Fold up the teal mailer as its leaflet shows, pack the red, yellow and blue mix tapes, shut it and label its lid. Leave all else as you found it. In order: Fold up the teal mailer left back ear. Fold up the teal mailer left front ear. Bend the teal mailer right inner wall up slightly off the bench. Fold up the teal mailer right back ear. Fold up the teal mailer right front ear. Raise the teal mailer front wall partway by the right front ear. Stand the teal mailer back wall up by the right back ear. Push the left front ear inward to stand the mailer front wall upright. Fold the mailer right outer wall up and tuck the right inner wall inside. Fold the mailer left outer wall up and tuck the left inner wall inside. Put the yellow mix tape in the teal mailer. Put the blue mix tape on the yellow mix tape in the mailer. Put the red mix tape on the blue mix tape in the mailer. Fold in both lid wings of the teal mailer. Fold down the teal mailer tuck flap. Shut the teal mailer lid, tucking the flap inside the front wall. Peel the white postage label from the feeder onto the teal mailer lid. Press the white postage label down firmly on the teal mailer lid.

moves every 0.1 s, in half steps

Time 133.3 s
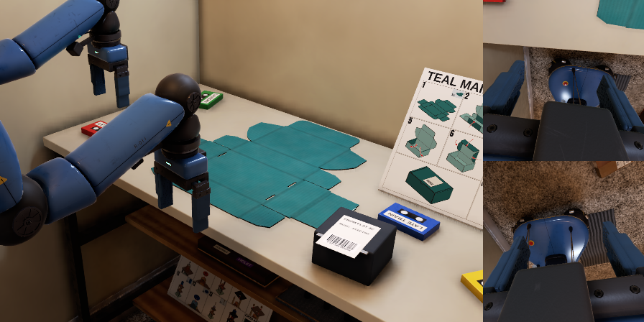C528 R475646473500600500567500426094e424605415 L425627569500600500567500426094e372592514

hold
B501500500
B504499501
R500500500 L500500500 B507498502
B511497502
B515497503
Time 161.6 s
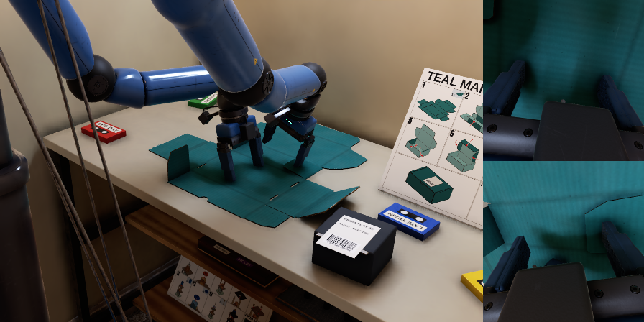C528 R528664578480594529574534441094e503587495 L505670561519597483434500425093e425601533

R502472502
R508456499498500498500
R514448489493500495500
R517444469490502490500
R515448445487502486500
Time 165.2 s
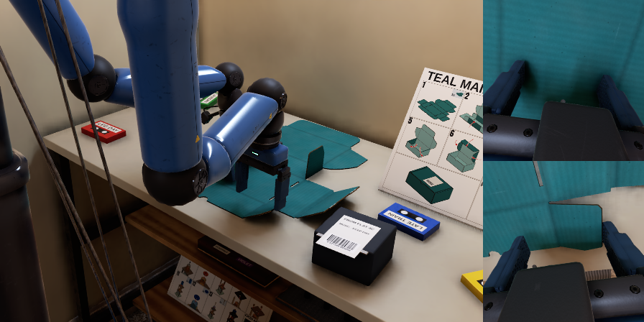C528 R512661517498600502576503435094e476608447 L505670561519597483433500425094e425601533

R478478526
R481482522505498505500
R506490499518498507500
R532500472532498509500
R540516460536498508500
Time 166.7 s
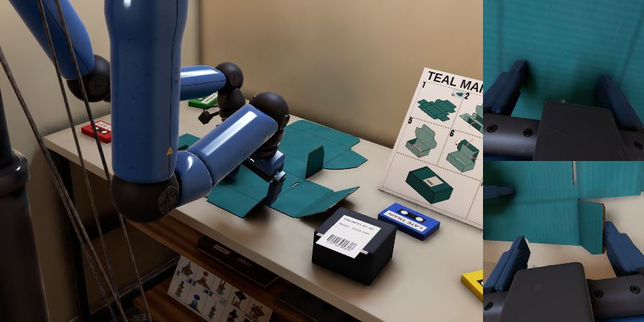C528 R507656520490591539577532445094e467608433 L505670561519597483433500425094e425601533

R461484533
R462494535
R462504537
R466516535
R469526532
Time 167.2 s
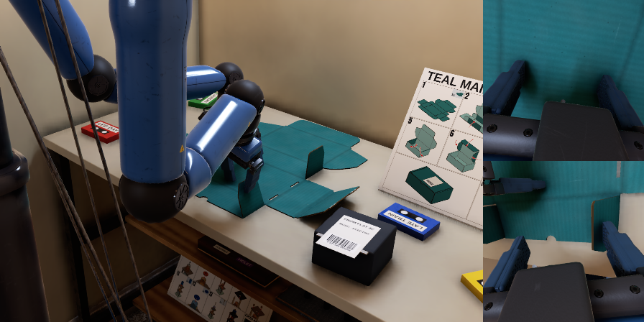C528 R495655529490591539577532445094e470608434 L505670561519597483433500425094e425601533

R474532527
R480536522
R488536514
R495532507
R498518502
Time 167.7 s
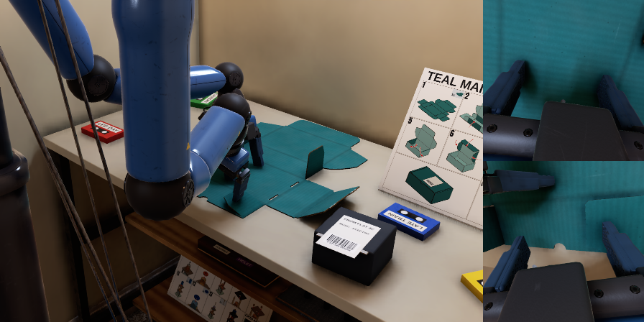C528 R490664534490591540577533445094e471608435 L505670561519597483433500425094e425601533

hold
R502506502
hold
R502502502
R502490502
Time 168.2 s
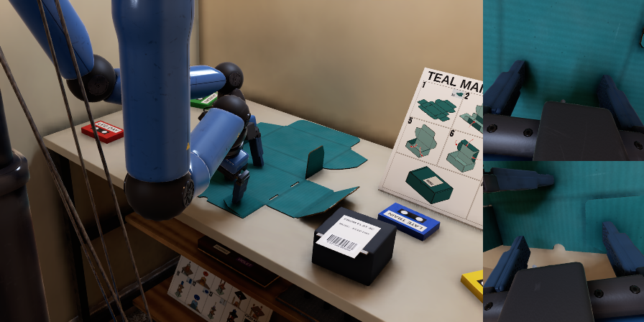C528 R490664533490591540577532445094e471608435 L505670561519597483433500425094e425601533

R502476502500500502460
R508458501498502498460
R517446493493502495460
R524442477490504490460
R528446463487504486460
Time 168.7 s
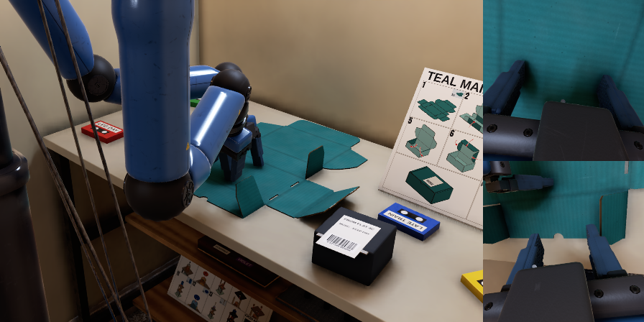C528 R493650529496594535577525442054e471608435 L505670561519597483433500425094e425601533

R520470454488504490460
R511494449491504495460
R507506446491502495460
R506512444491502494465
R509520446494504489500
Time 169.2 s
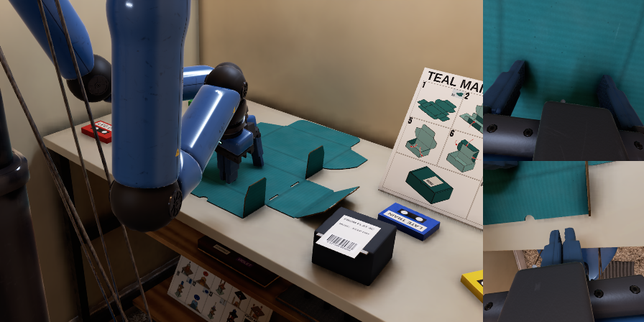C528 R496649514504596527577514438000e468607426 L505670561519597483433500425094e425601533

R512530451495504485500
R514542465498504480500
R517550479500504478500
R515550491501504482500
R512548500500502490500
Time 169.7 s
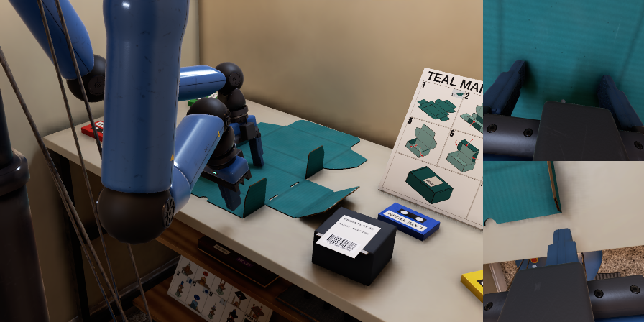C528 R499661506522594526576501435000e466604414 L505670561519597483433500425094e425601533

R511544504
R510534508
R515510518500500500500
R521486525
R520472523498500502500
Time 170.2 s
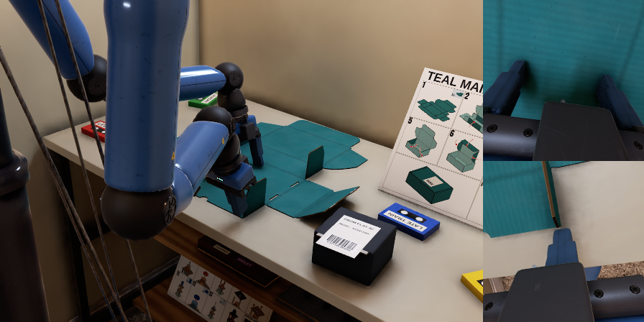C528 R502664510522594526576500435000e467605418 L505670561519597483433500425094e425601533

R518466519494500503500
R518464521493500505500
R523464528491502508500
R531470535490500510500
R534476541488500510500
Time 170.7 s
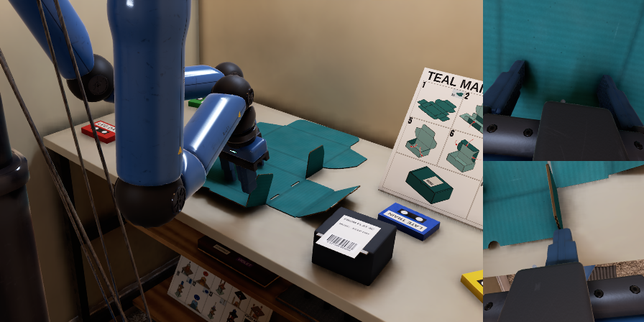C528 R507654515515597518576500435000e469607430 L505670561519597483434500425094e425601533

R536484542486500513500 L497524496
R538490542484500513500
R538498542482500513500
R536506540482500515500
R533512535482500515500
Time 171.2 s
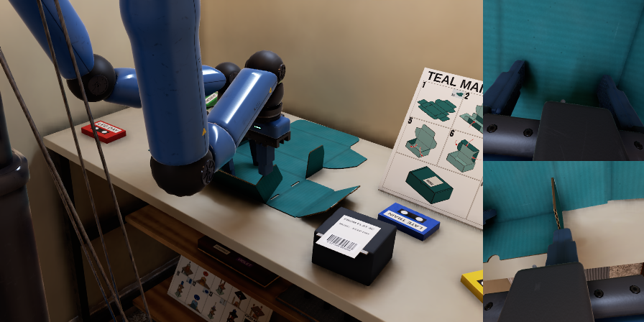C528 R516650526503600504576500435000e479608452 L505670561519597483434500425094e425601533

R530518531482500515500
R523520524486500513500
R517520517488500510500
hold
hold
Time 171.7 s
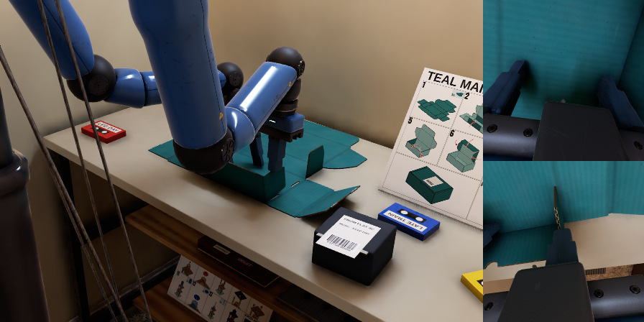C528 R520652531495600494576500435000e486605465 L505670561519597483434500425094e425601533

R500512498
hold
R502510498
R502494500504500497500
R507478505508498490500
R530470533516498485500
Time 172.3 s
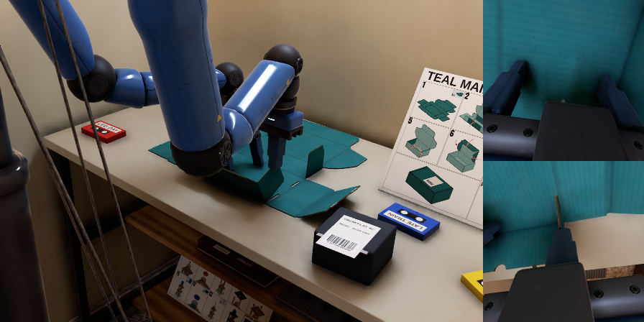C528 R521649531499600498576500436000e485606463 L505670561519597483434500425094e425601533

R551476560520500484500
R564486576520500484500
R569494581519500482500
R572498583521500482500
R572502583521500482500
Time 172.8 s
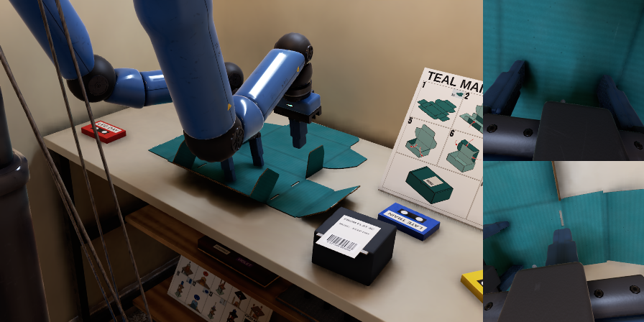C528 R537645550515597517577500436000e490602472 L505670561519597483434500425094e425601533

R572504583518500485500
R570504583514500487500
R567512578511500492500
R559522569507500495500
R546542553
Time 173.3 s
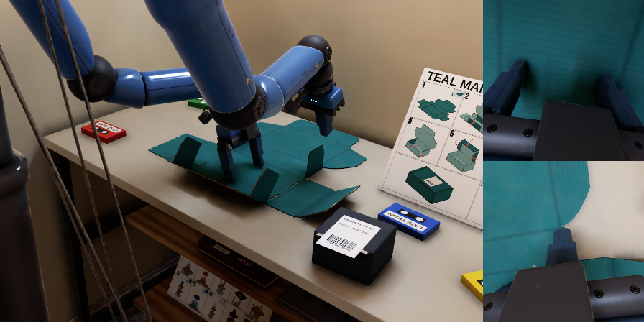C528 R555647571524593528576500435000e500593487 L505670561519597483434500425094e425601533

R531560535
R508576511
R492578491
R490552490
hold
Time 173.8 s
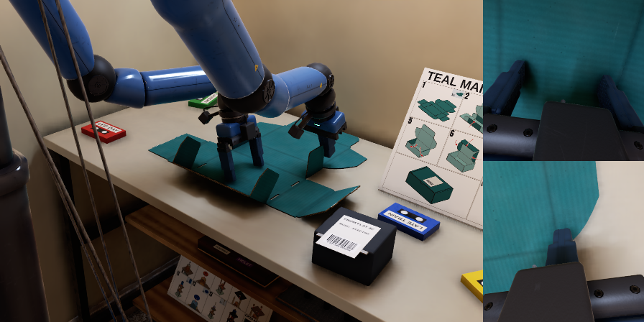C528 R557663574525592529576500435000e503589491 L505670561519597483434500425094e425601533

R500506500
hold
hold
hold
R503504504
R505506505
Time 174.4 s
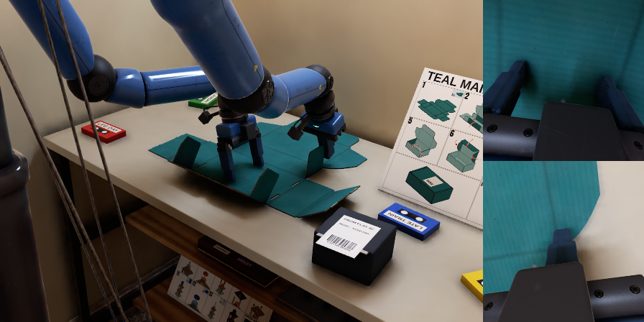C528 R557664574525592529576500436000e503589491 L505670561519597483434500425094e425601533

hold
hold
hold
R492502491
R485498482
R487484482
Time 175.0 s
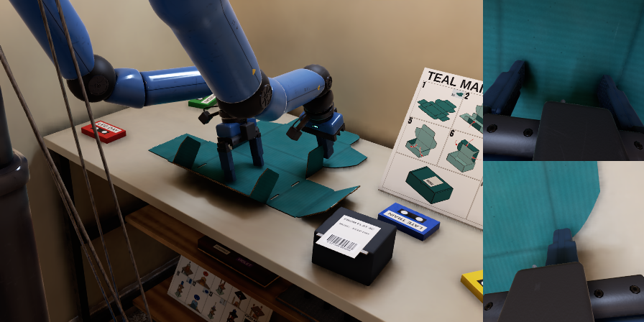C528 R556663573525592530576500435000e502591489 L505670561519597483434500425094e425601533

R485478482
R482470479
R479462475
R476466470
R471476464
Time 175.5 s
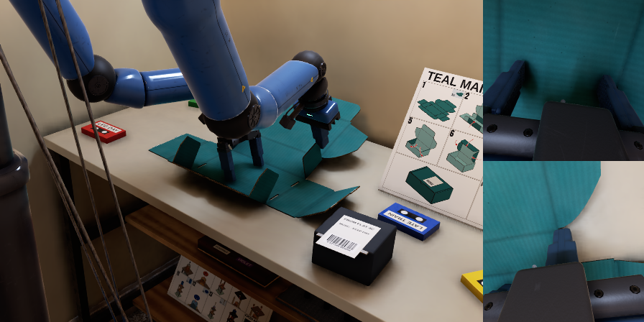C528 R551653567526592530576500436000e496597481 L505670561519597483434500425094e425601533

R466488459
R466496459
R466506459
R469512461
R472516466
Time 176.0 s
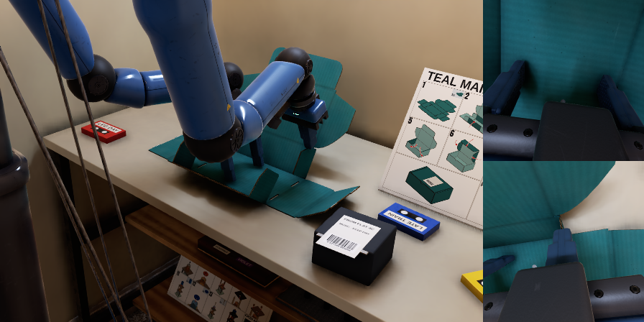C528 R542649556526592530576500435000e489603470 L505670561519597483434500425094e425601533

R477520472
R482520477
R487520484
R495516493
hold
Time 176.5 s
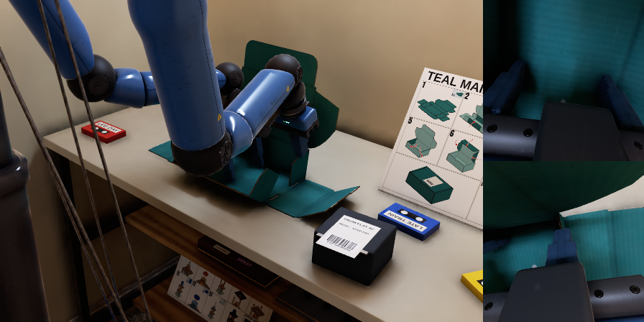C528 R537651551525592529576500436000e485605464 L505670561519597483434500425094e425601533

hold
R504510501 L501496496
L503470495502500500500
L496444501508498501500
L476434504513498502479
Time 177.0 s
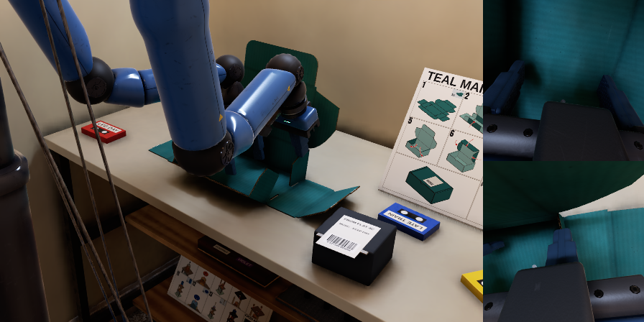C528 R538651551525592529576500436000e485606464 L504664561519597486434502425094e423602531

L456430504519498503500
L441430500525496502500
L421444490527496501500
L404462485526496499500
L401484489524498498500
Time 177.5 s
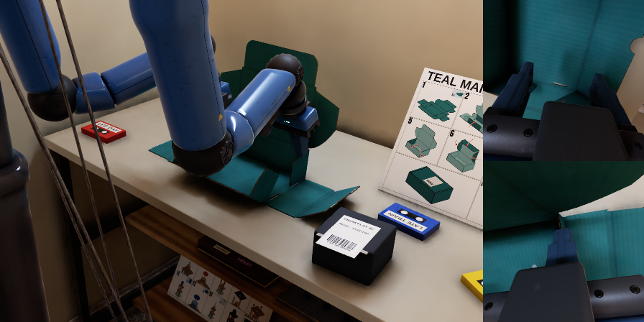C528 R538651551525592529576500436000e485605464 L486647559519598508436518425073e405608520

L405502501520498500500
L424516516515498503500
L448526528507498505500
L481524530
L507516525
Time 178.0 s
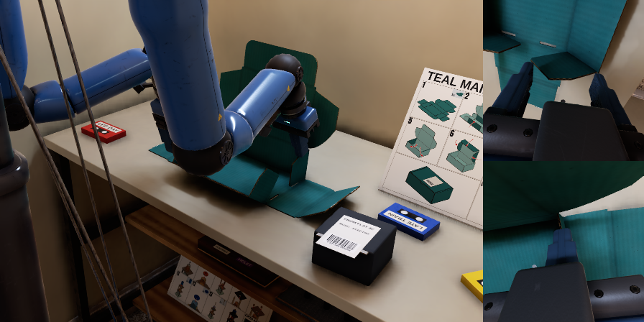C528 R537651551525592529576500435000e485605464 L468651563517597519437526427073e390609513

L521500525
L525488526
L525486528
L526490530
L526498530495500505500
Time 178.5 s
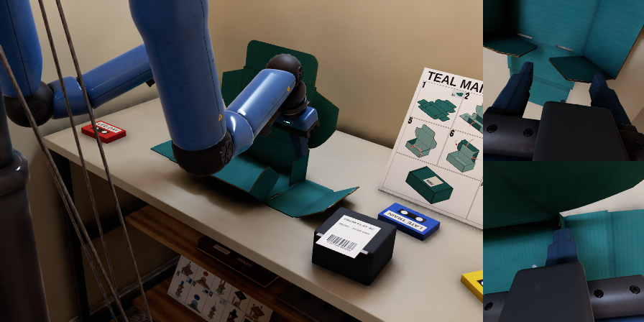C528 R537651551525592529576500436000e485605464 L474649570517597519437525427073e398608518

L526506530486500513500
L528512530482500515500
L528518530482500515500
L523522528484500515500
L521526525486500513487
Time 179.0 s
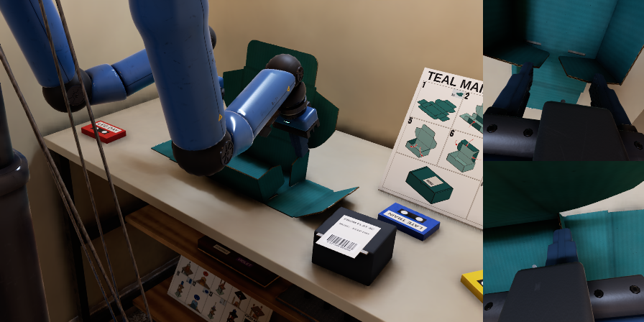C528 R537651551525592529576500436000e485605464 L481651578503600504435505424073e415605530

L513524518491500508500
L503520508
L496520501500500500500
L493524495
hold
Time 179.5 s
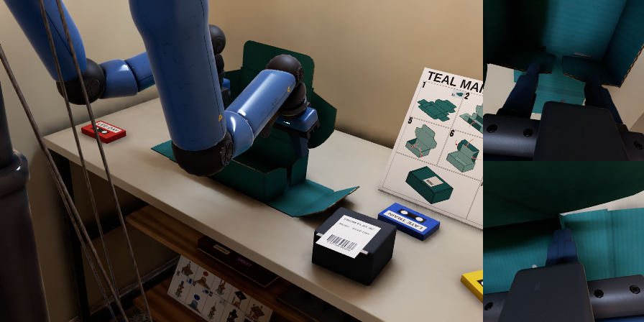C528 R537651550525593529576500436000e485605464 L483653580500600500435500424059e419603534

hold
hold
hold
R504494497
R506482489498500502520
R517480469495502507500
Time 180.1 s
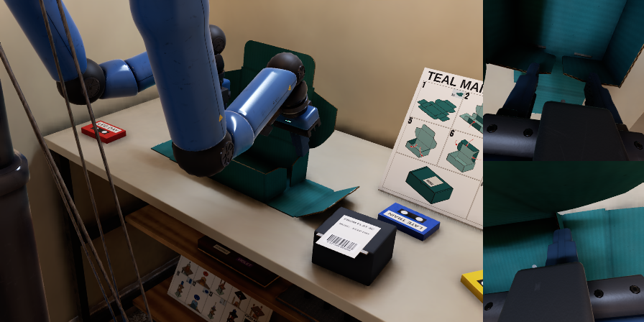C528 R538649549524593529576500436000e485606464 L483653580500600500435500424059e419603534

R527490444492502512500
R536496429490502514500
R545500421486502515500
R556506417484502513500
R564512415486502511500
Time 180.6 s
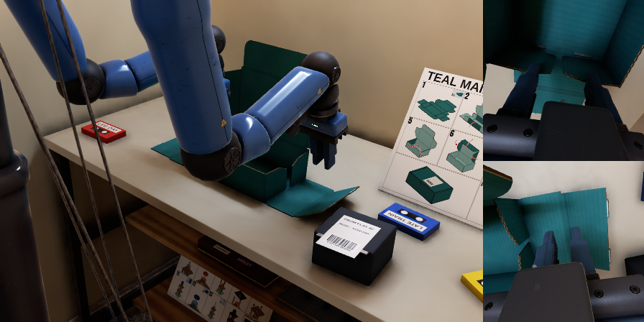C528 R549648529513598518575502434020e489606460 L483653580500600500435500424059e419603534

R566518415485500509500
R563524422485500507500
R550548440489500506500
R533570460492500503500
R515578481494502501500
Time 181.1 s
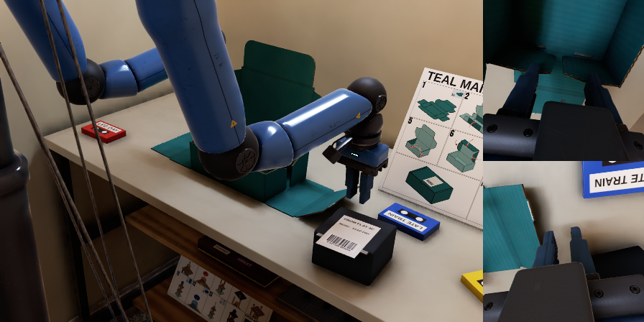C528 R564660510506600508575501434020e496604459 L483653580500600500435500424059e419603533

R502572498
R497542505
hold
R500500502
hold
hold
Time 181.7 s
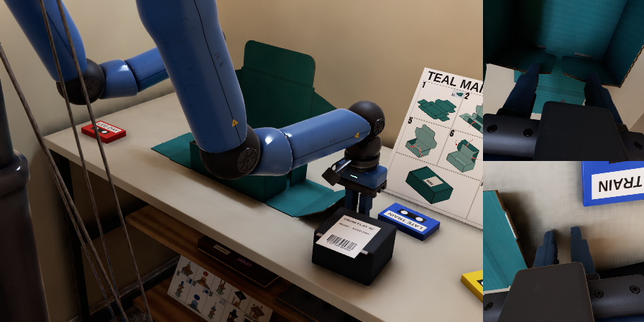C528 R564669510506600506574500433020e496604460 L483653580500600500435500424059e419603534

hold
R498498500
hold
hold
hold
R492502510
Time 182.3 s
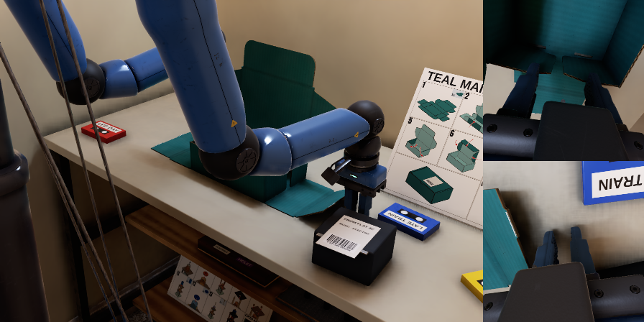C528 R564669510506600506574500433020e496604459 L483653580500600500435500424059e419603534

R483500517500500500514
R481482520
R479462520500498500530
R476450525
R469448530500500502540
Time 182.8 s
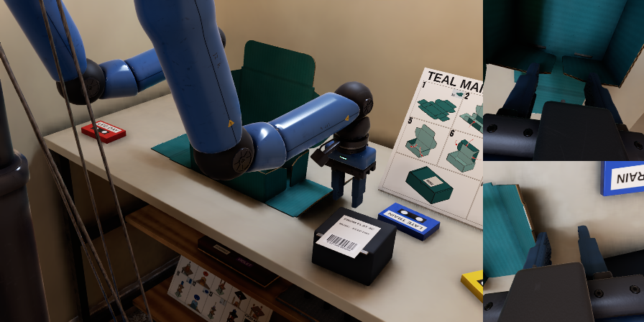C528 R558660516507600507575500433045e494605460 L483653580500600500435500424059e419603533

R462452535500500502527
R460454538500500500524
R460458538506500499500
R458466538512498500500
R453474545513498502500
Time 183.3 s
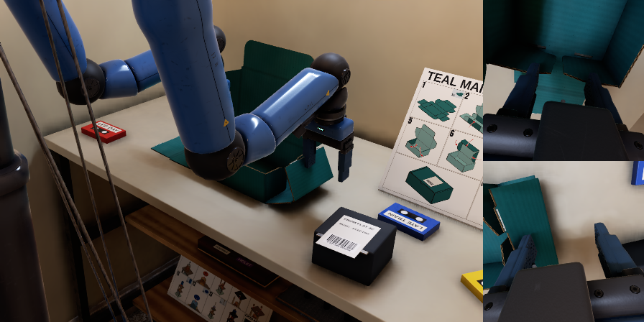C528 R546649526507599513575503434076e490605461 L483653580500600500435500424059e419603533

R446482550511498504500
R441496555511498504500
R439508558509498505500
R441518557511498502500
R450524552512498500500
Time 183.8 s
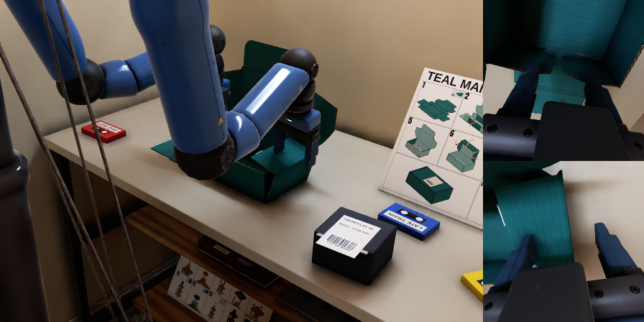C528 R530650541504597523576512436076e486606461 L483653580500600500435500424059e419603533

R471528532512500498500
R490528512511500494460
R499524504508500488460
R500518502503502485460
R500512502501502486500
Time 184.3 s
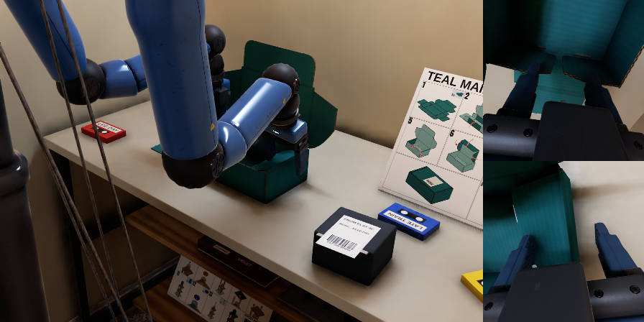C528 R528655544513594530576510436071e482607457 L483653580500600500435500424059e419603533

R498510502502502487500
R500512502500502488470
R502516500500504488479
R504524497500504486500
R504526499500502488495
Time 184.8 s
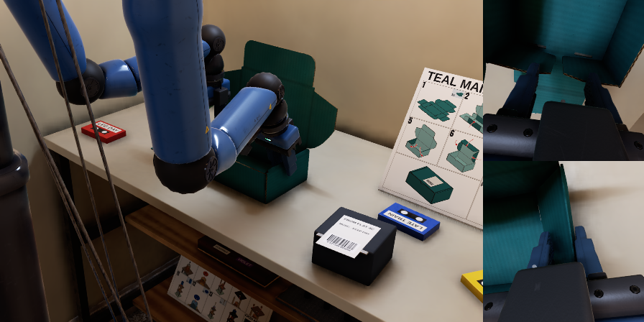C528 R527659544526592531575501434027e479608454 L483653580500600500435500424059e419603534

R504530499501502492500
R502536500501502496500
R502544498
R504542497498500500490
R506530497498500500473
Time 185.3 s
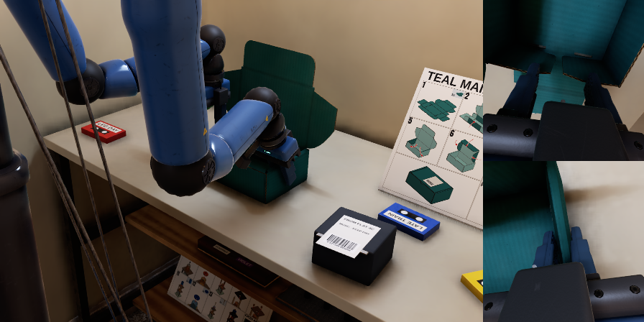C528 R529665543529590532575500433018e478608452 L483653580500600500435500424059e419603534

R504522501
R504518501
R504518501
hold
hold
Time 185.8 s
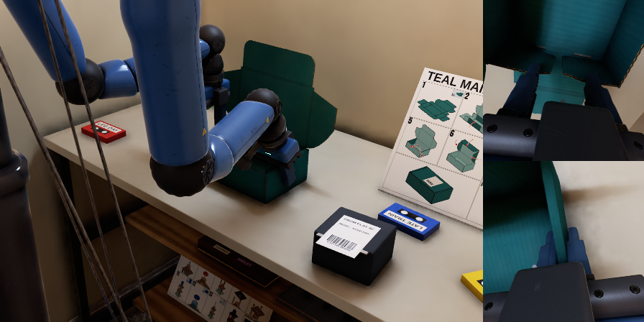C528 R529665543529590533575500433014e478608452 L483653580500600500435500424059e419603534

hold
hold
hold
hold
hold
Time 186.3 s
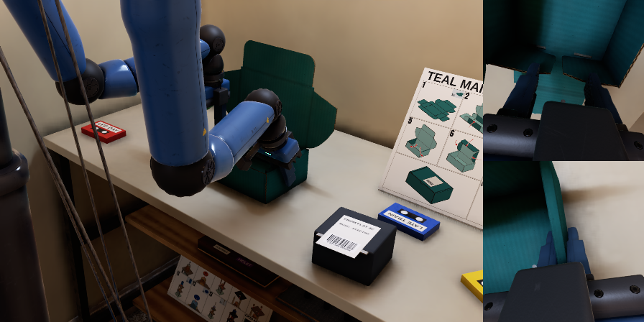C528 R529665543529590532575500433013e478608452 L483653580500600500435500424059e419603534

hold
hold
hold
hold
hold
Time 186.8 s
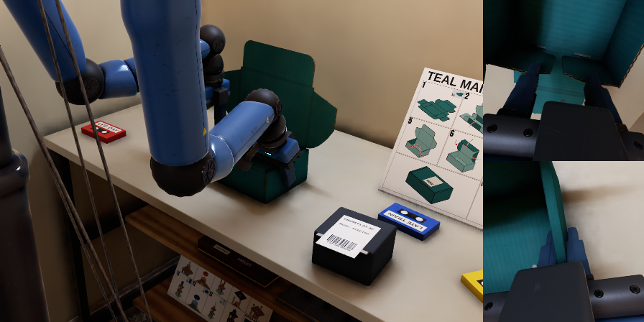C528 R529665543529590532575500433013e478608452 L483653580500600500435500424059e419603534

hold
R503524504498500500507
R503534504
R503544504
R503548504498500502507
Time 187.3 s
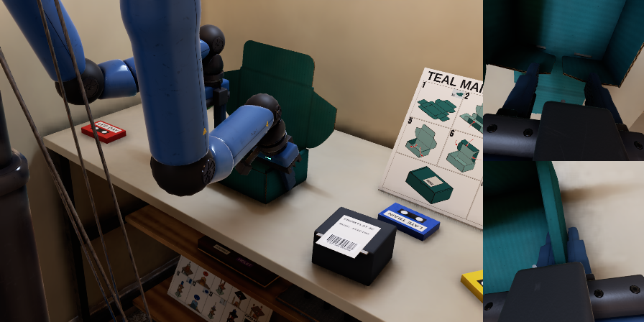C528 R529668543529590532575500434014e479608453 L483653580500600500435500424059e419603534

R503544504
R503550504
R503546504502500500507
R503542504
R505532503
